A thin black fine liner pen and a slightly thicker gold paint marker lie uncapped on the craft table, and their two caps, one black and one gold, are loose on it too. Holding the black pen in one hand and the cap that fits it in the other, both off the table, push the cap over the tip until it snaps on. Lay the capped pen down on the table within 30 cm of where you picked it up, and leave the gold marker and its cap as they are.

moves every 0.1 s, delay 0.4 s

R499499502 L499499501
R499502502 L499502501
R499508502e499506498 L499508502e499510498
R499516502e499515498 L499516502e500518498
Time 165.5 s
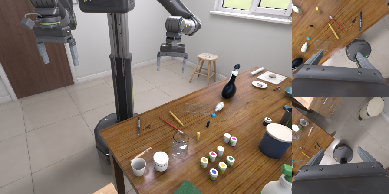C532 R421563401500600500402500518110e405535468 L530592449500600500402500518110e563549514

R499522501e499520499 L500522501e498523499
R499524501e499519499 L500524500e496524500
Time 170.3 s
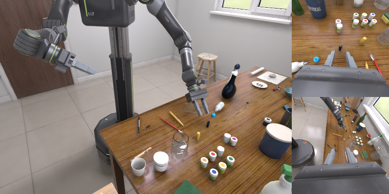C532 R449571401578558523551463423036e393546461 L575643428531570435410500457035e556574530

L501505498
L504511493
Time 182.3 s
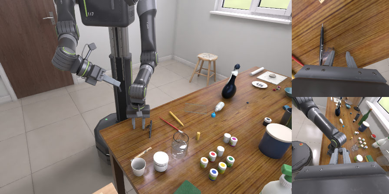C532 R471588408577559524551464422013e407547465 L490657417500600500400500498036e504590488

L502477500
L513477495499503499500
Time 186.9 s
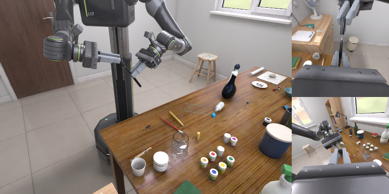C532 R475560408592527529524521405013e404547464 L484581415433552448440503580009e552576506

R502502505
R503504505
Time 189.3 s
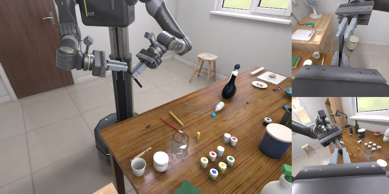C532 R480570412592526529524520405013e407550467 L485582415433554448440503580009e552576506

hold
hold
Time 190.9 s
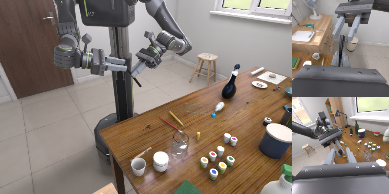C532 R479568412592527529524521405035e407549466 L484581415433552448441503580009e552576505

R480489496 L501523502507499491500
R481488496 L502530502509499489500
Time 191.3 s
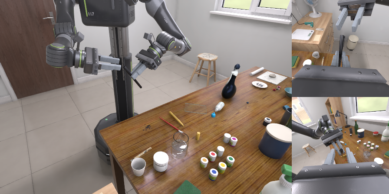C532 R473566409592527529524521405035e404549465 L484584415434556449441503580009e551576505

R487490498 L503537502511498486500
R489492499 L503537502511498486500
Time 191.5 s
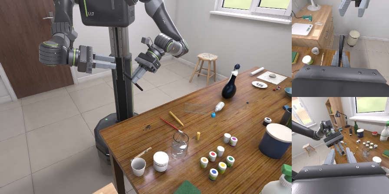C532 R469564408592527529524521405035e401549464 L485590415439564452440503580009e547579504

R491493500 L504537502511499486500
R494495501 L505536502511499485500
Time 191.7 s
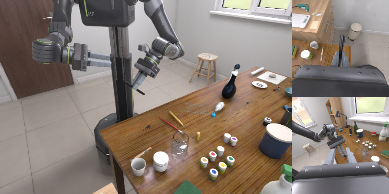C532 R465562407592527529524521405035e399548463 L485598415446573458440502580009e542582503

L505536502511499485500
L504536502510499486500
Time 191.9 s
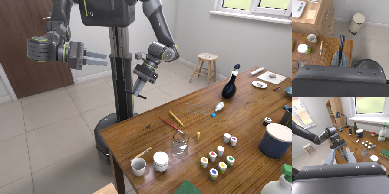C532 R462560406592527529524521405035e397547462 L486607415455582464439501579009e535585501

L504535502510498486500
L504536503511498486500
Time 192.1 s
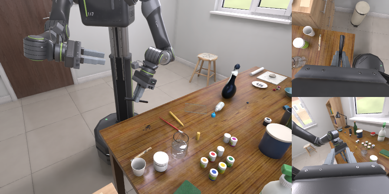C532 R461558405592527529524521405035e396546462 L488618415467590473438501579009e525588498

L504537503511499486500
L503537502509499488500
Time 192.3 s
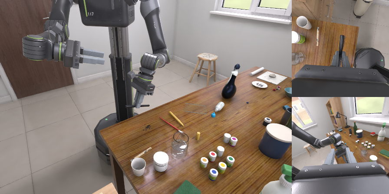C532 R460558405592527529524521405035e396546462 L489626415477595481438501578009e519590496

L502535502505499492500
L501531502502500496500
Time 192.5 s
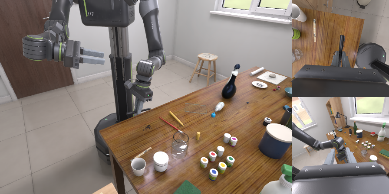C532 R461558405592527529524521405035e396546462 L490632415485598487437500578009e516590494

L501524501501500498500
L500517501
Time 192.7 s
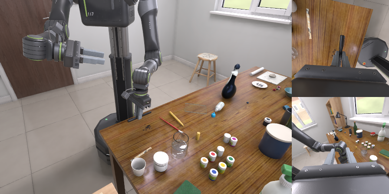C532 R461558405592527529524521405035e396546462 L490641416494600496437500577009e510590491

L499510501
L499504501
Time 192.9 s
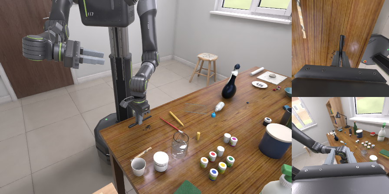C532 R460559405592527529524521405035e396546462 L491649416499600499436500577009e506590489

hold
hold
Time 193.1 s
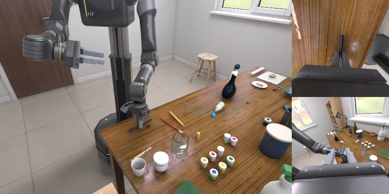C532 R461558405592527529524521405035e396546462 L491654416501600500436500577009e505589488

L500499502499500500527
hold
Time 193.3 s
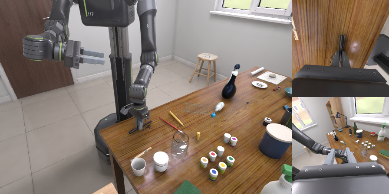C532 R461559405592527529524521405035e396546462 L491656416501600500436500577009e504589488

L499499501500500500500
hold
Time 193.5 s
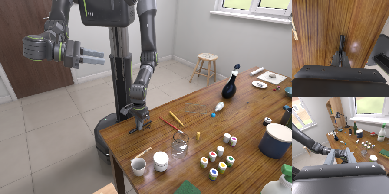C532 R461558405592526529524521405035e396546462 L491657416500600500436500577009e504589488

hold
hold
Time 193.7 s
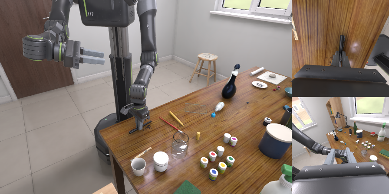C532 R461558405592527529524521405035e396546462 L491657416500600499436501577009e504589488

L500497501
L500490501
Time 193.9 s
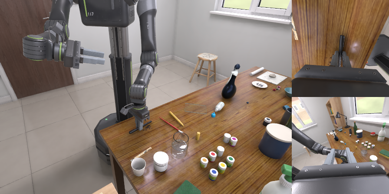C532 R461558405592527529524521405035e396546462 L491657416500600499436501577020e504589488

L500481502
L499471502
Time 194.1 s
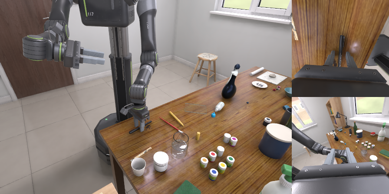C532 R461558405592527529524521405035e396546462 L491657416500600500436501577036e504589488

L499465501
L499466501
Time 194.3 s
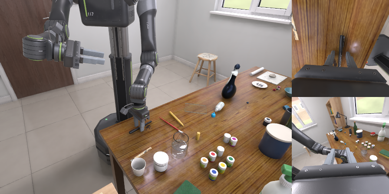C532 R461558405592527529524521405035e396546462 L491656416500600500436501577036e504589488

L499471501
L500478501
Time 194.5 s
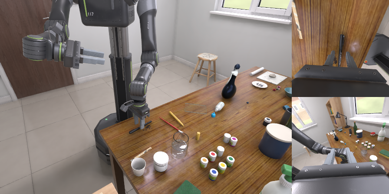C532 R461558405592527529524521405035e396546462 L491651416500600499436501577036e505590489

L500483501
L499491501
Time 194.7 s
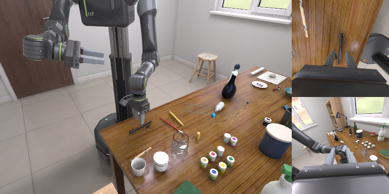C532 R461558405592526529524521405035e396546462 L491641416500600499436501577036e506589489

L499497501
hold
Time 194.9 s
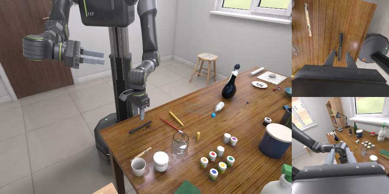C532 R461558405592526529524521405035e396546462 L491637416500600499436501577036e507589488

hold
hold
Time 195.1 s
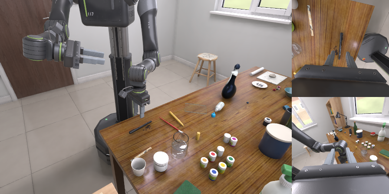C532 R461558405592526529524521405035e396546462 L491634416500600499436501577036e507589488

hold
hold
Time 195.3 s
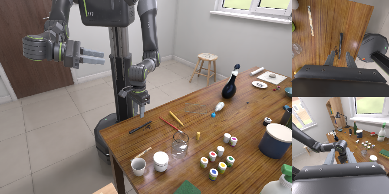C532 R461558405592527529524521405035e396546462 L491634416500600499436501577036e507589488

hold
hold
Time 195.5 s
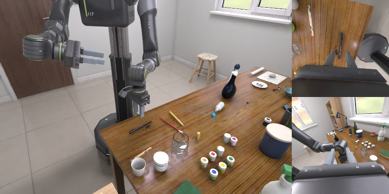C532 R461558405592527529524521405035e396546462 L491634416500600500436501577036e507589488

hold
hold
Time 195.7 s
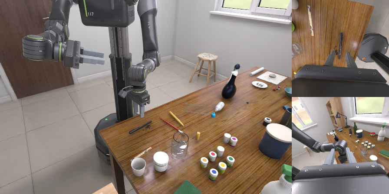C532 R461558405592527529524521405035e396546462 L491634416500600500436501577036e507589488

hold
hold
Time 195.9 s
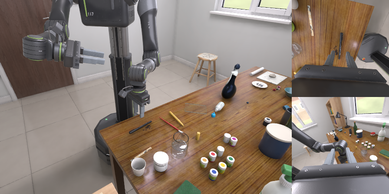C532 R461558405592527529524521405035e396546462 L491634416500600500436501577036e507589488

hold
hold
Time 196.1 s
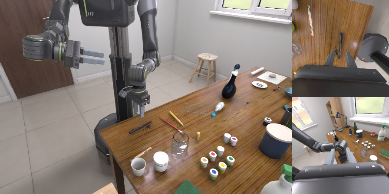C532 R461558405592527529524521405035e396546462 L491634416500600500436501577036e507589488

hold
hold
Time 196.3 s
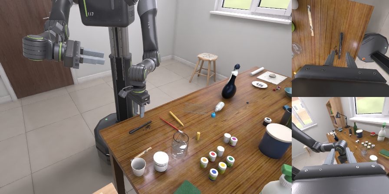C532 R461558405592527529524521405035e396546462 L491634416500600500436501577036e507589488

hold
hold
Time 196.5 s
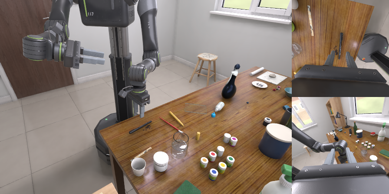C532 R461558405592527529524521405035e396546462 L491634416500600500436501577036e507589488

done
